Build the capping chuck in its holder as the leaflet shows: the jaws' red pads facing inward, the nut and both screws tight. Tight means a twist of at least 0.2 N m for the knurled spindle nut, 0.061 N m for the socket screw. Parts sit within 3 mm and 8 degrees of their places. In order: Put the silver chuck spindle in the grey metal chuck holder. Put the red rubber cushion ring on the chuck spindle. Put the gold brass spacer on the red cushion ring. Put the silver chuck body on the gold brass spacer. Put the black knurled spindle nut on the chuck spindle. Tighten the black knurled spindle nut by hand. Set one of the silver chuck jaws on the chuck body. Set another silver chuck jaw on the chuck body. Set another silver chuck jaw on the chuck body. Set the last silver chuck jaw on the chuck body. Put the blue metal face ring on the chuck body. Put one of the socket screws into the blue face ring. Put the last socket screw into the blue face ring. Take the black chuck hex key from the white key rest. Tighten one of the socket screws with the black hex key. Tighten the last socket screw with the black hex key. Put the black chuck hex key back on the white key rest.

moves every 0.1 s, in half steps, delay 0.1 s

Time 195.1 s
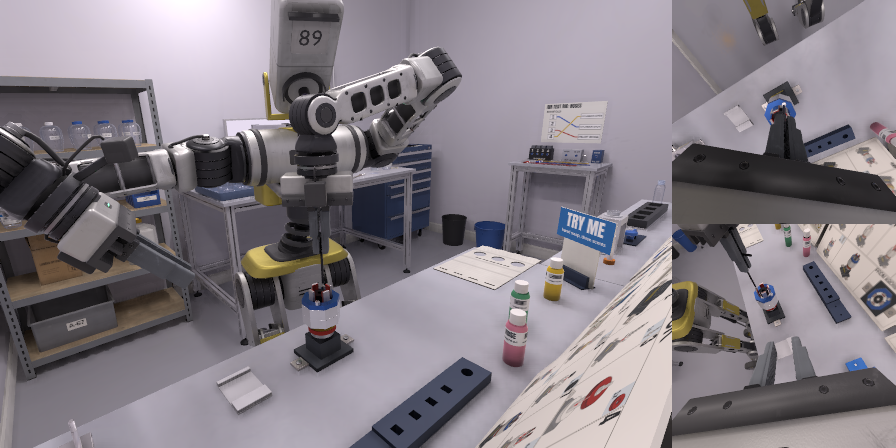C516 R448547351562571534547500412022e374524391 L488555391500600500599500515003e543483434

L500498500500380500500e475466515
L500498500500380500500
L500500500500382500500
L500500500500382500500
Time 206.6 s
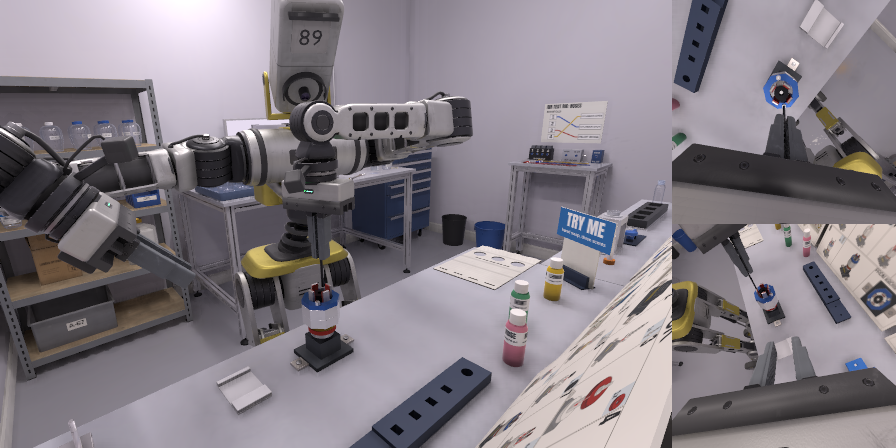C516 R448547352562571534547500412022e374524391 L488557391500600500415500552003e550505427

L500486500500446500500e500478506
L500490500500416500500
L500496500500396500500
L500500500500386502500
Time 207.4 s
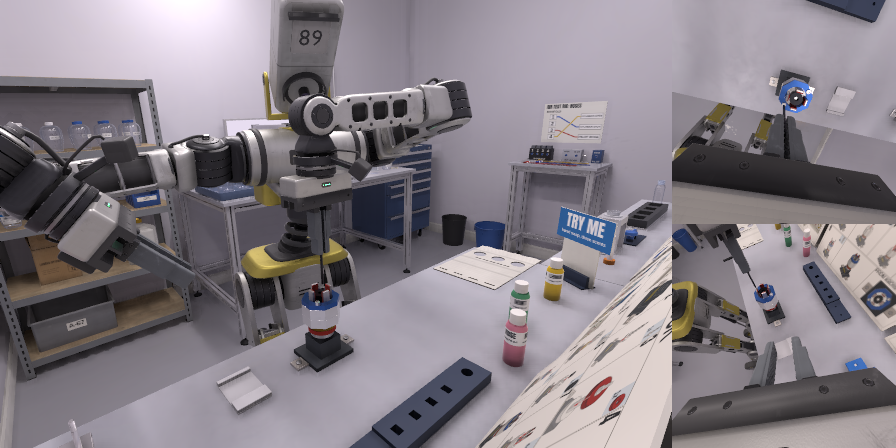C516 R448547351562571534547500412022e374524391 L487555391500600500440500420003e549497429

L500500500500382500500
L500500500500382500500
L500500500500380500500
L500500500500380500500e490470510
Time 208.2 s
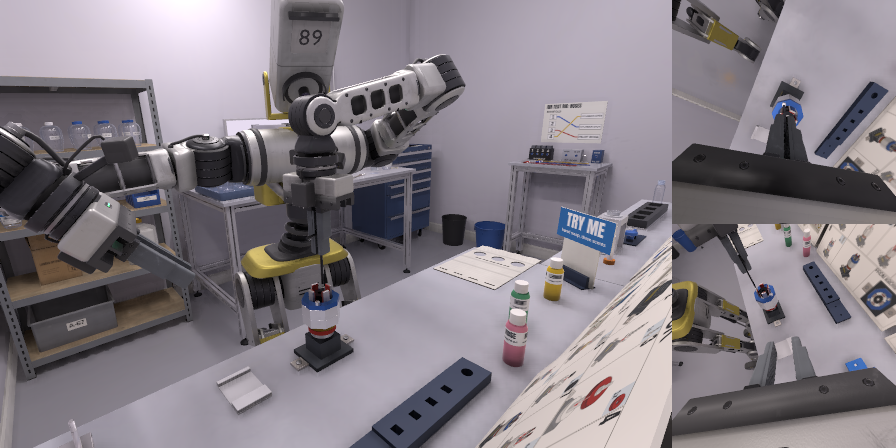C516 R448547351562571534548500412022e374524391 L488555391500600500591500458003e545486432

L500500500500382500500e480466513
L500498500500382500500
L500498502500382500500
L500500500500380500500
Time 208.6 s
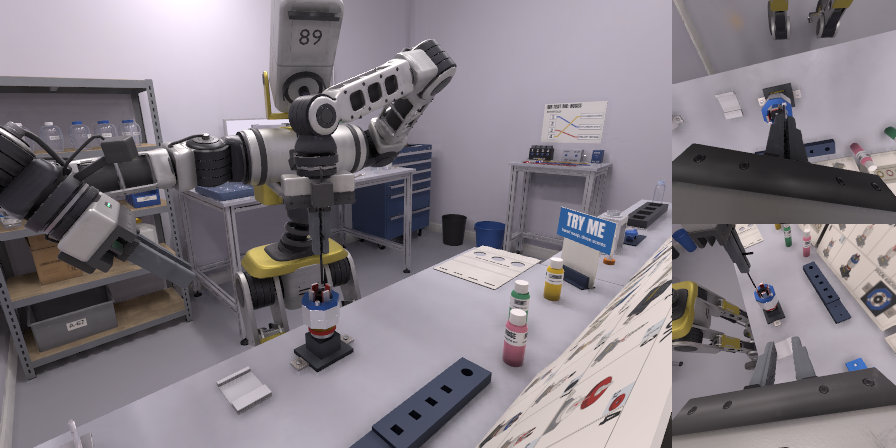C516 R448547352562571534547500412022e374524391 L487555391500600500590500544003e540479435

L500500500500380500500
L500500500500382500500
L500500500500382500500
L500500500502388500500
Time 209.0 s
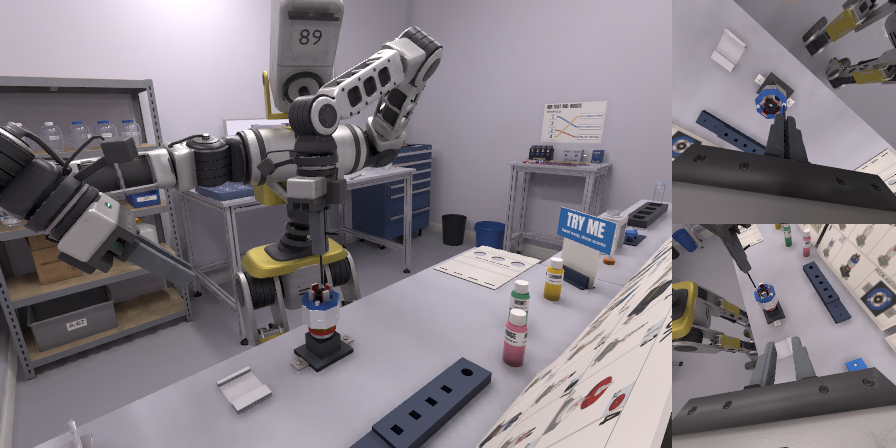C516 R448547352562571534547500412022e374524391 L487555391500600500522501597003e534473439

L500498500502428500500
L500498500500470500500
hold
L500500500500498500500
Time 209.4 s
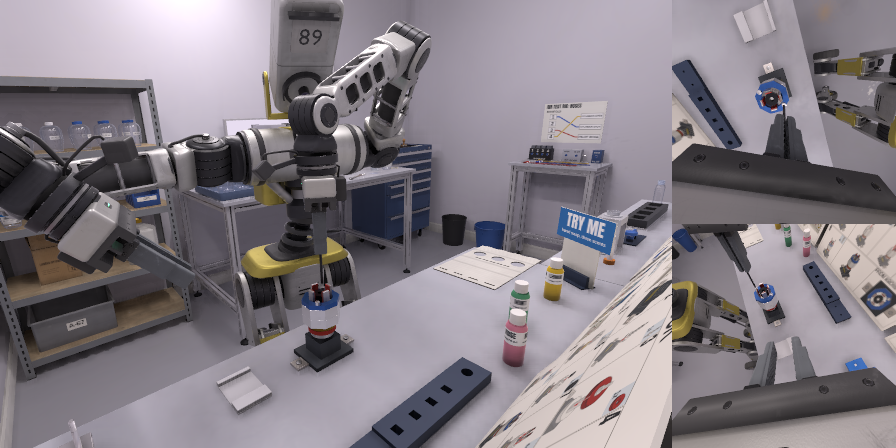C516 R448547351562571534547500412022e374524391 L487555391500600500489500599003e531471440

hold
hold
hold
L502506500
L502510500
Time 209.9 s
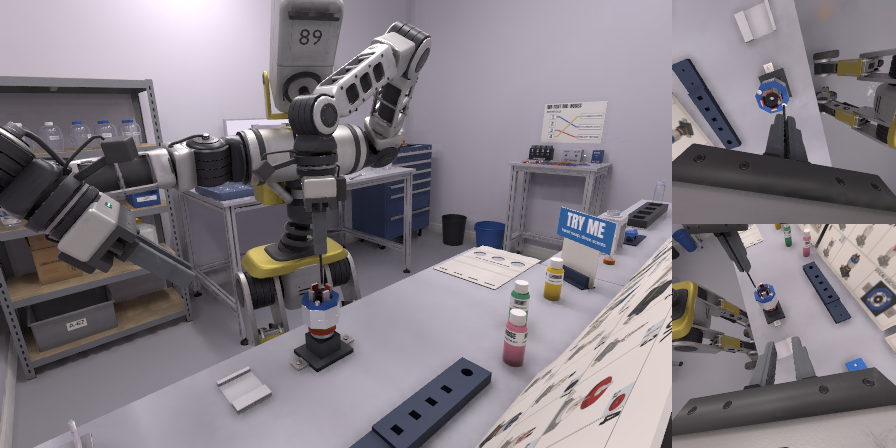C516 R448547352562571534547500412022e374524391 L488555391500600500488500599003e531471440

L500510500
L498506498
L498506498
L500506500500508500500
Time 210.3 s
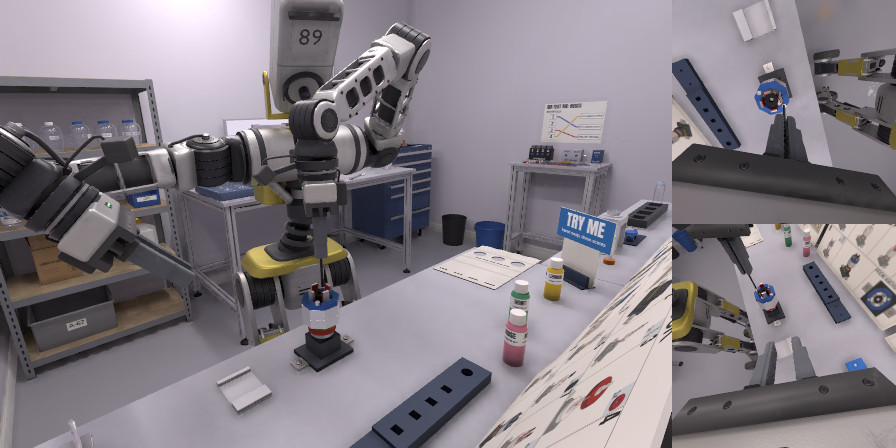C516 R448547352562571534547500412022e374524391 L487557390500600500488500599003e531472439

L500504500498546500500
L500502500498588500500
L500502500500606500500
L500502500500608500500
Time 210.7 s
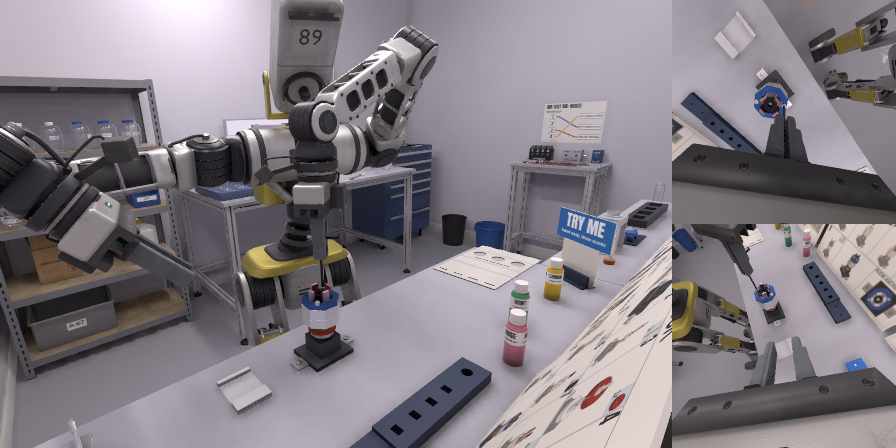C516 R448547352562571534547500412022e374524391 L488557391500600500532500595003e534474438

L500502498500610500500
L500502498500610500500e522526487
L500502498500610500500
L498502500500610500500
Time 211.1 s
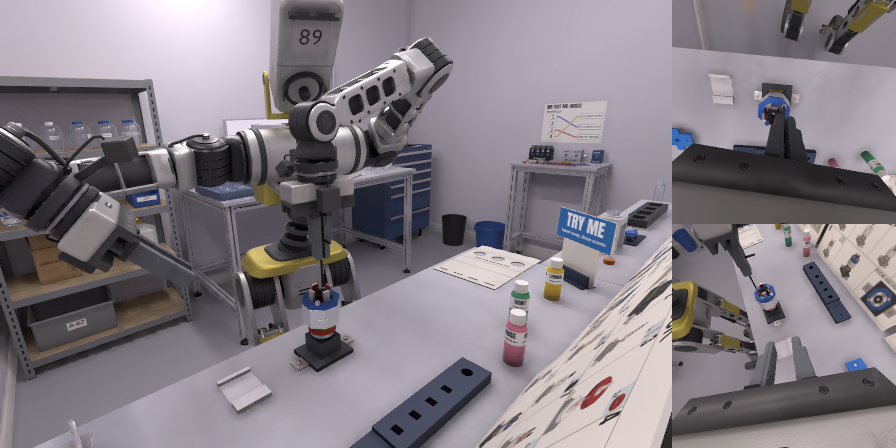C516 R448547352562571534547500412022e374524391 L488557391500600500591500541003e540480435

L500502500500610502500
L500502500500610502500
L500502500500610500500
L498502500500610500500
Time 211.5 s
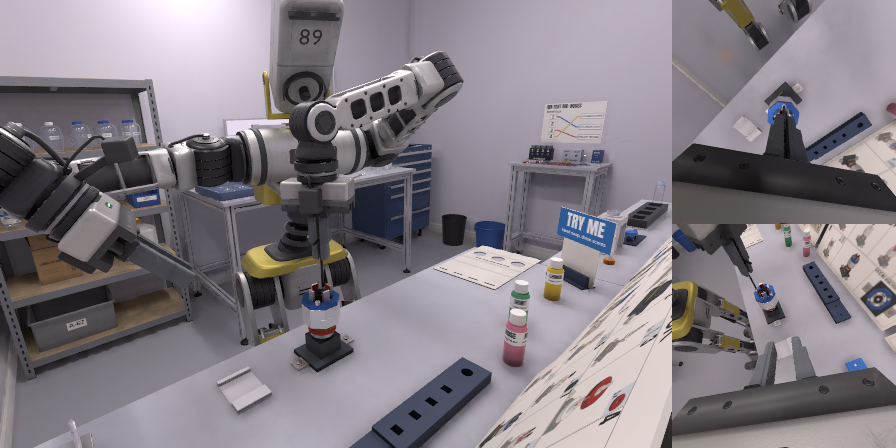C516 R448547352562571534547500412022e374524391 L487557391500600500588500452003e545488431

L500502500500610500500e510520494
L500502500500610500500
L500502500500610502500
L500502498500610502500
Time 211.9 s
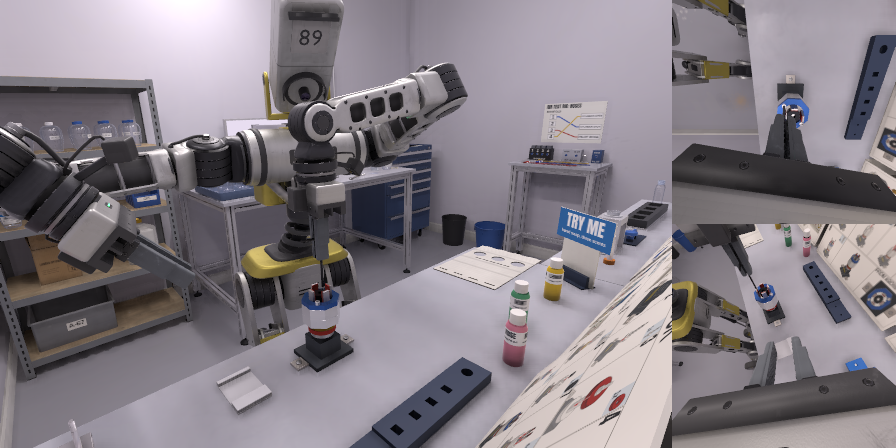C516 R448547352562571534547500412022e374524391 L487557391500600500524500403003e547493430

L500502500500610500500
L500502500500610500500
L500502500500610500500
L500502500500610500500e504516496
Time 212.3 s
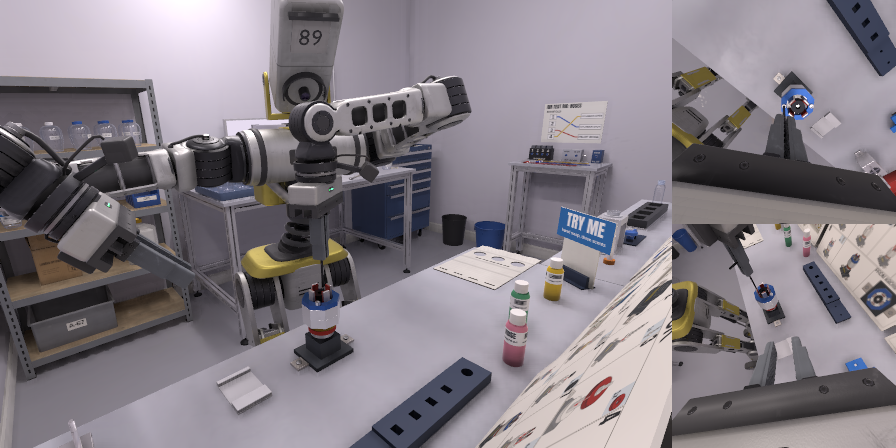C516 R448547352562571534547500412022e374524391 L488558391500600500445500417003e549498428

L500502500500610500500
L500502498500610500500
L500502498500610500500
L500502500500610500500
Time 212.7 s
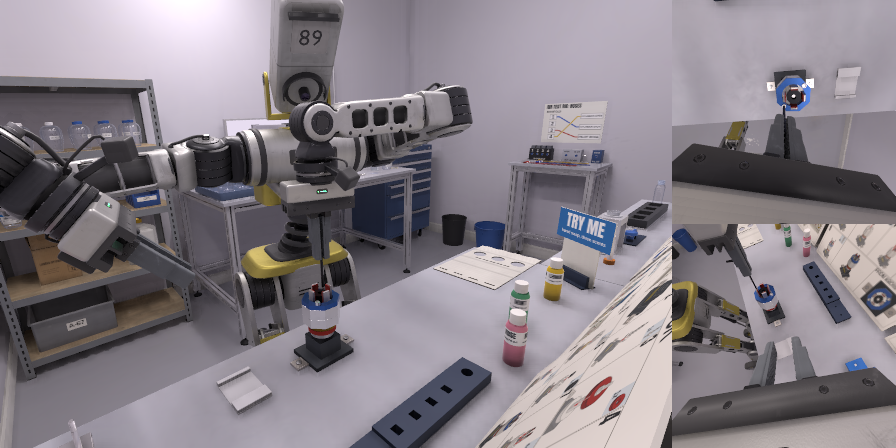C516 R448547352562571534547500412022e374524391 L487558391500600500401500484003e549502428

L500502500500610500500
L500502498500602500500
L500502498500564500500
hold
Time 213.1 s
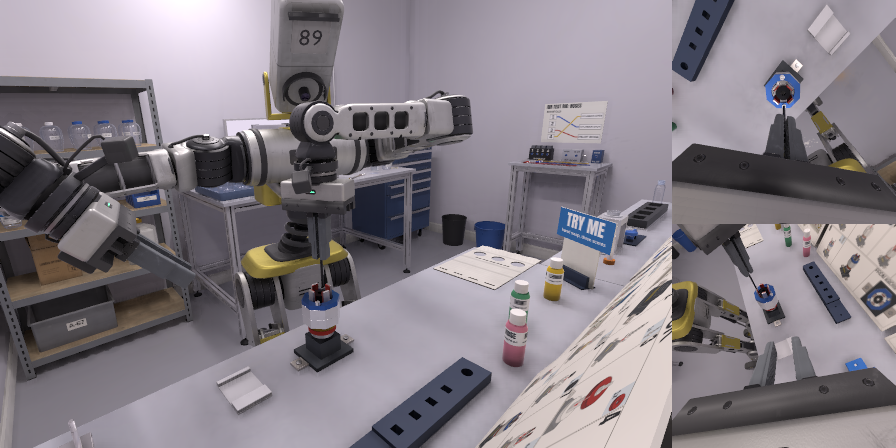C516 R448547352562571534547500412022e374524391 L488558391500600500413500550003e550505427

L500502500498504500500
hold
hold
L500494498500490500500
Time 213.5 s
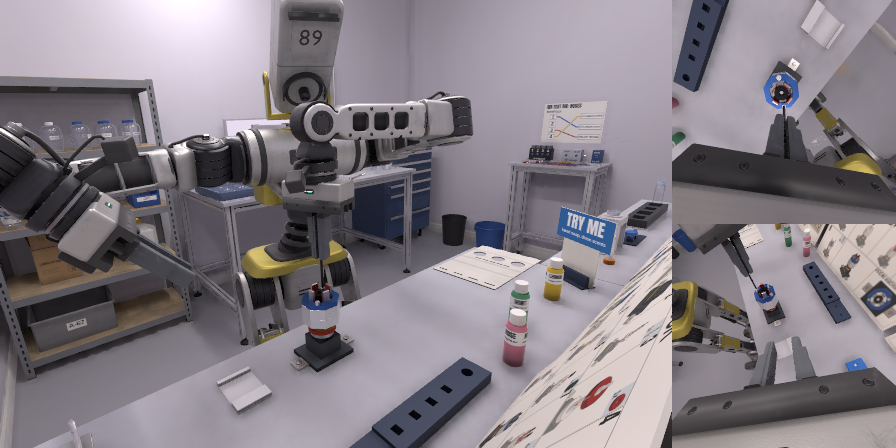C516 R448547352562571534548500412022e374524391 L488558391500600499414500552003e550505427

L500488498500476500500e496484502
L498486500500446500500e496478504
L498492500500416502500e498480504
L500496500500396502500
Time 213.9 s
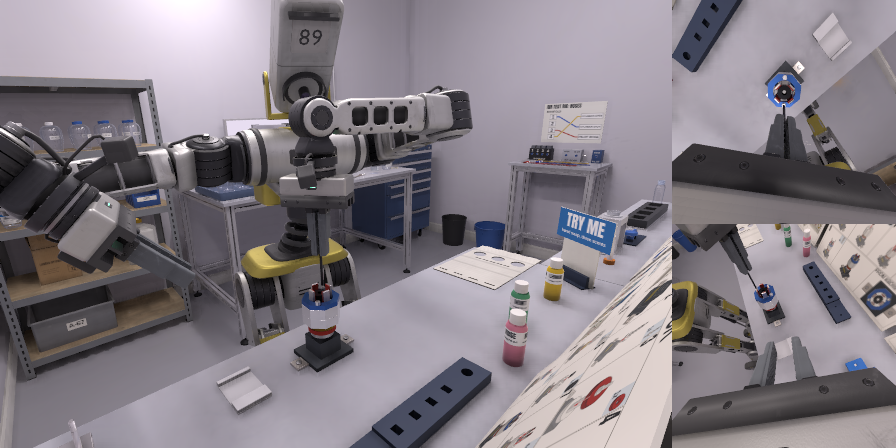C516 R448547352562571534548500412022e374524391 L487556391500600499403500525003e549502427

L502500500500386500500
L500500500500382500500
L500500500500382500500
L500500500500382500500
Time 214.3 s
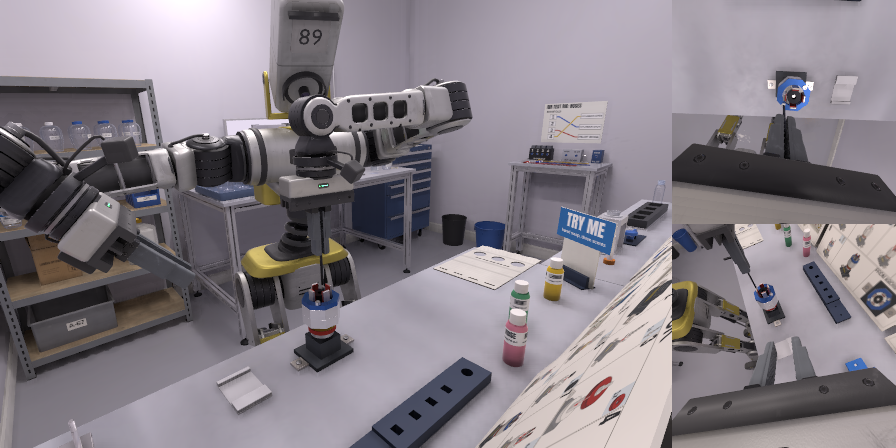C516 R448547352562571534547500412022e374524391 L487555390500600499424500435003e549498428

L500500500500380502500e494474508
L500500500500380502500
L500498502500382500500
L500498502500382500500
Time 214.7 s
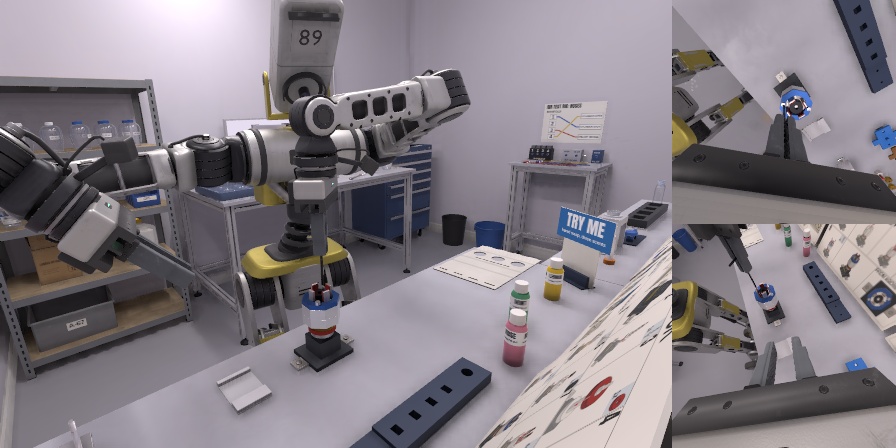C516 R448547352562571534547500412022e374524391 L487555391500600500503500400003e547492430

L500500500500380500500
L500500500500380500500
L498500500500382500500e486470512
L500500500500382500500
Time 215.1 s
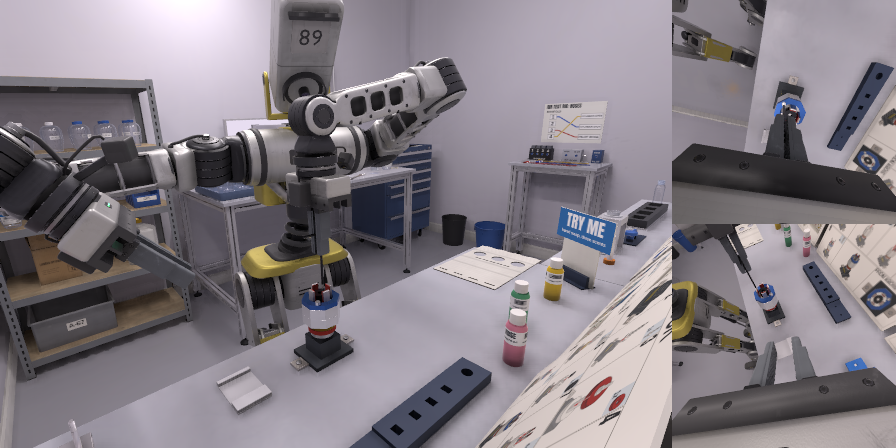C516 R448547351562571534547500412022e374524391 L487555391500600500580500440003e545487432

L500500500500380500500
L500500500500380502500
L500500500500382502500e479466515
L500498500500382500500
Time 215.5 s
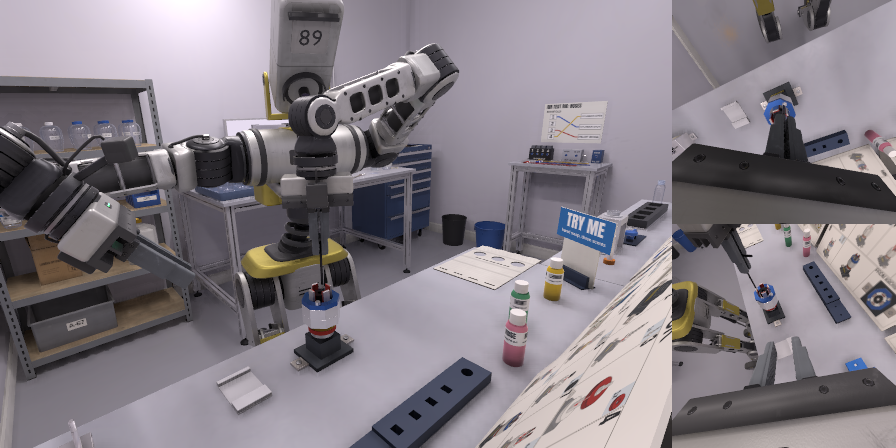C516 R448547351562571534548500412022e374524391 L487555391499600500597501524003e541480435

L500498500500382500500
L500500500500380500500
L500500500502380500500
L500500500502382500500
